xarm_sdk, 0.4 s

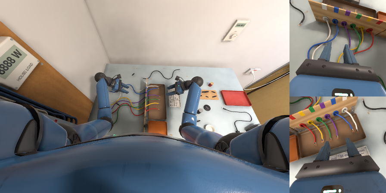R 516 -172 114, 10 66 -74, 99 -15 0, 52. L 514 173 110, 5 -70 -71, -100 -6 -1, 40. Base. Camera 95 3 798, 47 2 -88, 5 -100 0
right.set_servo_cartesian([516.2, -172.2, 113.5, -179.9, -42.2, 81.4])
right.set_gripper_position(466)
left.set_servo_cartesian([514.1, 173.3, 110.2, -179.4, -44.6, -87.0])
left.set_gripper_position(360)
base.move(0.0, 0.0, 0.0)

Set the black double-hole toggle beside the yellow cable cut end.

right.set_servo_cartesian([516.3, -172.3, 113.6, -179.9, -42.2, 81.4])
left.set_servo_cartesian([486.6, 198.9, 95.1, -172.5, -30.4, -97.0])
base.move(0.0, -0.1, 0.0)
